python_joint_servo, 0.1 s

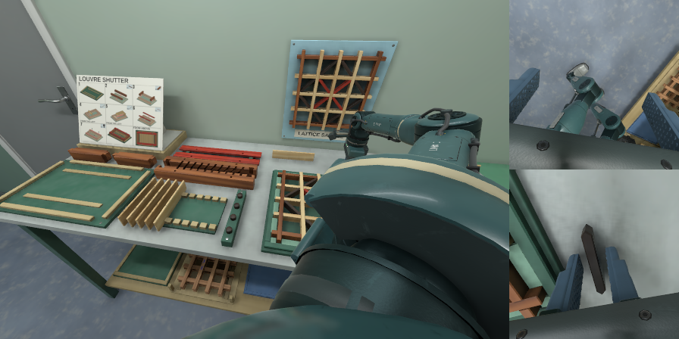R joints 90 100 -113 54 -76 72 -74, 190 -763 22, 0 0 -100, 43 -90 -1, 26. L joints 102 94 -96 128 -87 95 81, 309 387 147, 0 0 -100, 72 -69 0, 110. Torso joints 403. Base. Head -50 38. Camera 85 -66 494, 51 -60 -62, -77 -64 0
right.servo_j([1.574, 1.741, -1.978, 0.937, -1.324, 1.255, -1.290])
right.gripper.move(0.026)
left.servo_j([1.781, 1.634, -1.675, 2.234, -1.520, 1.661, 1.413])
left.gripper.move(0.110)
torso.move(0.403)
base.move(0.000, 0.000, 0.000)
head.move(-0.873, 0.663)

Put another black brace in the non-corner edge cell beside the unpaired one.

right.servo_j([1.572, 1.735, -1.989, 0.929, -1.311, 1.246, -1.291])
right.gripper.move(0.000)
